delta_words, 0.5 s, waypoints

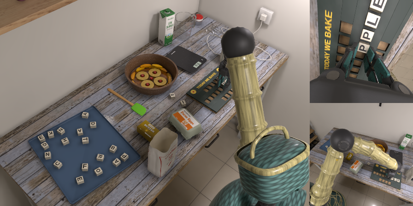R 424 1173 1230, 0 100 0, 75 0 -66, 27. Base. Camera 1217, 3 74 68, 100 -4 0

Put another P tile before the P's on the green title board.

R left 1 down 5 tipaway 0 open 10 B500500499
